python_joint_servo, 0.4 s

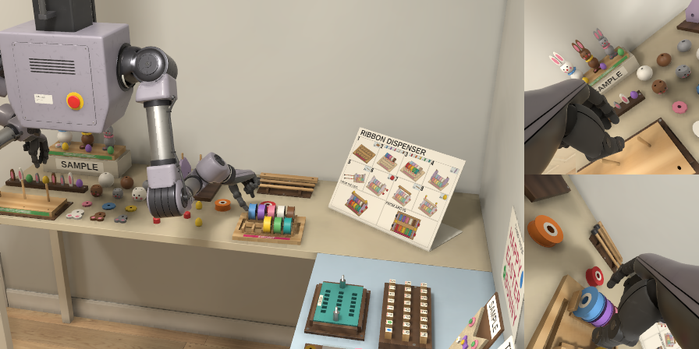R joints -28 11 110 -35 -44 27, 340 -406 892, 9 -46 -89, 98 -13 17, 42, tips 15 7 124, 24 85 126, 5 43 74, -11 40 66, -27 38 59. L joints -33 25 138 9 -67 20, 312 324 975, 0 0 -100, -100 0 0, 20, tips 15 -30 125, 22 -65 126, 5 -64 125, -11 -40 67, -27 -37 59. Torso joints 577. Base. Camera -1583 -865 1849, 90 19 -40, 21 -98 0
right.servo_j([-0.491, 0.185, 1.915, -0.604, -0.772, 0.467])
right.gripper.move(0.042)
right.move_thumb(0.015, 0.007, 0.124)
right.move_index(0.024, 0.085, 0.126)
right.move_middle(0.005, 0.043, 0.074)
right.move_ring(-0.011, 0.040, 0.066)
right.move_little(-0.027, 0.038, 0.059)
left.servo_j([-0.575, 0.434, 2.411, 0.157, -1.164, 0.348])
left.gripper.move(0.020)
left.move_thumb(0.015, -0.030, 0.125)
left.move_index(0.022, -0.065, 0.126)
left.move_middle(0.005, -0.064, 0.125)
left.move_ring(-0.011, -0.040, 0.067)
left.move_little(-0.027, -0.037, 0.059)
torso.move(0.577)
base.move(0.000, 0.000, 0.000)

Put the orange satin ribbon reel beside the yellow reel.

right.servo_j([-0.369, 0.178, 1.934, -0.206, -0.878, 0.357])
right.move_ring(-0.012, 0.040, 0.065)
left.servo_j([-0.575, 0.434, 2.411, 0.158, -1.165, 0.348])
left.move_thumb(0.015, -0.029, 0.125)
left.move_index(0.022, -0.064, 0.126)
left.move_ring(-0.011, -0.041, 0.066)
